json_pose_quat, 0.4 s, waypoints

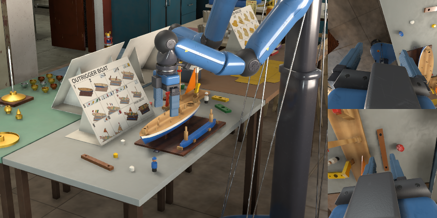R 119 -661 116, 18 10 -98, 50 -86 0, 36. L 617 162 289, 0 0 -100, 0 -100 0, 94. Base. Camera 1439 1610 901, -46 -82 -35, -87 49 0
{"right": {"position": [0.119, -0.661, 0.116], "rotation": [0.027, -0.960, -0.259, -0.099], "gripper": 0.036}, "left": {"position": [0.617, 0.162, 0.289], "rotation": [0.000, 1.000, 0.000, 0.000], "gripper": 0.094}, "base": [0.000, 0.000, 0.000]}

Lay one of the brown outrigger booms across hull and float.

{"right": {"position": [0.118, -0.662, 0.017], "rotation": [0.022, -0.960, -0.259, -0.101]}, "left": {"position": [0.617, 0.163, 0.289]}}
